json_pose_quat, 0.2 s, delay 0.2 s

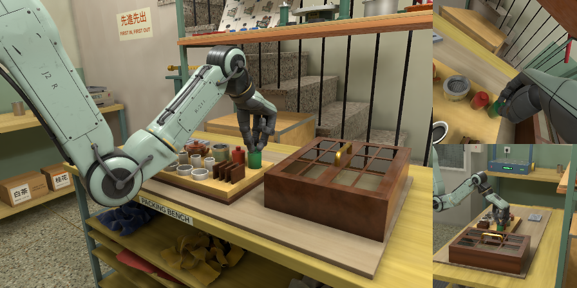R 573 -191 105, 0 0 -100, 97 -25 0, 3, tips 19 43 149, 31 67 150, 8 65 149, -13 51 67. Base. Camera -151 -499 351, 82 49 -29, 50 -87 -5
{"arm": {"position": [0.573, -0.191, 0.105], "rotation": [0.001, 0.789, 0.614, 0.001], "gripper": 0.003, "thumb": [0.019, 0.043, 0.149], "index": [0.031, 0.067, 0.150], "middle": [0.008, 0.065, 0.149], "ring": [-0.013, 0.051, 0.067]}, "base": [0.000, 0.000, 0.000]}

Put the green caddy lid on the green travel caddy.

{"arm": {"position": [0.573, -0.191, 0.098], "gripper": 0.000, "thumb": [0.020, 0.054, 0.146], "index": [0.029, 0.060, 0.147], "middle": [0.008, 0.062, 0.148]}}
